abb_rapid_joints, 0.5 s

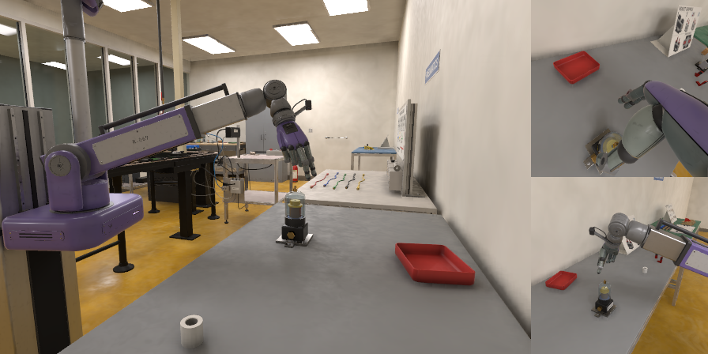R joints -7 109 115 -25 -91 87, 696 16 213, 23 23 -94, 22 -96 -18, 87, tips 15 -4 122, 24 98 121, 6 99 123, -9 31 78, -19 32 71. Torso joints 580. Base. Camera 642 -842 312, -7 99 -14, 100 7 -1
MoveAbsJ [-7.4,108.6,114.7,-25.2,-91.2,86.8], vmax, fine, tool0;
g_MoveTo 87.3;
Set_thumb [15.1,-3.7,122.1];
Set_index [24.0,98.2,120.8];
Set_middle [6.0,99.1,122.9];
Set_ring [-8.7,31.5,78.4];
Set_little [-18.6,32.5,70.6];
Set_torso [580.0];
Set_base [0.0,0.0,0.0];

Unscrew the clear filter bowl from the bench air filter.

MoveAbsJ [-11.4,105.2,164.1,-36.0,-109.3,94.6], vmax, fine, tool0;
g_MoveTo 87.8;
Set_thumb [15.0,-3.7,122.0];
Set_index [24.0,98.3,121.2];
Set_middle [6.0,98.9,122.9];
Set_ring [-9.2,31.3,78.1];
Set_little [-17.9,32.5,71.3];
